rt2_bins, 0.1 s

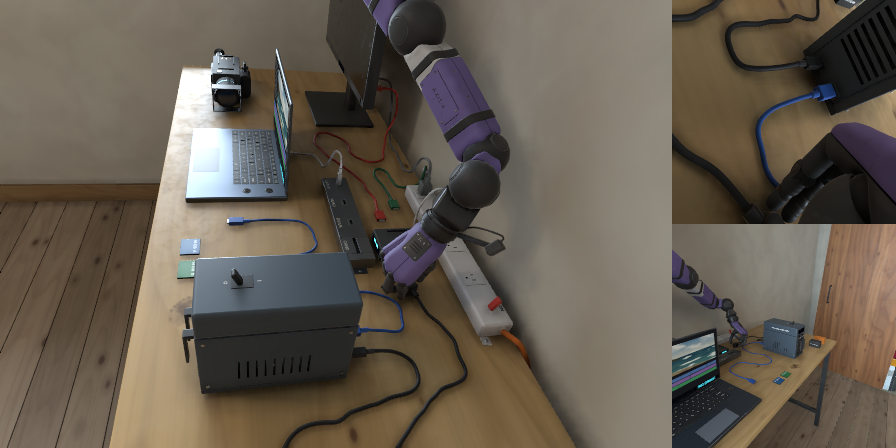R 112 -555 18, 12 26 -96, -88 -42 -22, 37, tips 15 5 122, 22 57 122, 5 57 122, -8 26 68, -19 29 65. Base. Camera -185 -1050 595, 23 75 -63, 97 -19 12

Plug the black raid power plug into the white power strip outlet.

0 128 128 128 128 128 128 154 128 128 128 128 128 128 128 128 128 128 128 128 128 128 128 128 128 128
